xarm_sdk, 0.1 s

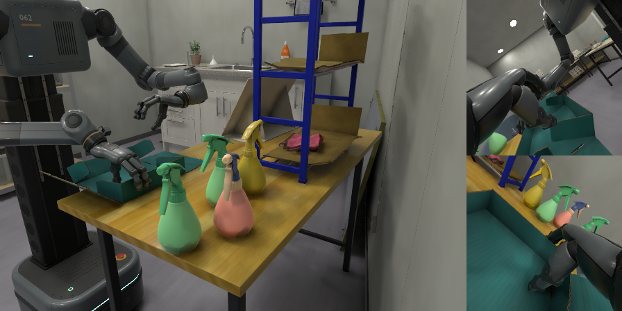R 542 -74 31, 25 6 -97, 95 17 26, 91, tips 17 -7 123, 28 99 126, 6 102 125, -18 102 121. L 391 133 149, -16 -66 -74, 16 72 -67, 58, tips 17 -9 124, 27 -84 125, 6 -84 124, -16 -84 121. Base. Camera 1250 -614 413, -53 78 -34, 83 55 -1
right.set_servo_cartesian([542.0, -74.4, 31.2, 165.0, -0.7, 100.4])
right.set_gripper_position(806)
right.move_thumb(16.8, -6.8, 122.8)
right.move_index(28.3, 99.2, 125.7)
right.move_middle(5.6, 102.2, 124.6)
right.move_ring(-17.5, 102.1, 120.9)
left.set_servo_cartesian([391.2, 133.4, 149.3, -137.6, -0.5, 167.2])
left.set_gripper_position(517)
left.move_thumb(16.6, -9.0, 124.0)
left.move_index(26.9, -83.6, 124.9)
left.move_middle(5.6, -84.2, 124.2)
left.move_ring(-15.9, -83.9, 120.8)
base.move(0.0, 0.0, 0.0)

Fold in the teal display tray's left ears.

right.set_servo_cartesian([537.5, -77.9, 14.5, 165.7, 0.0, 100.4])
right.set_gripper_position(756)
right.move_thumb(17.4, -3.3, 123.3)
right.move_index(28.3, 94.9, 125.2)
right.move_middle(5.6, 102.7, 124.6)
right.move_ring(-18.0, 102.0, 120.9)
left.set_servo_cartesian([410.1, 144.8, 113.9, -140.4, -1.1, 173.1])
left.set_gripper_position(519)
left.move_thumb(16.5, -9.1, 124.0)
left.move_index(27.0, -84.2, 125.3)
left.move_ring(-15.7, -83.7, 120.8)
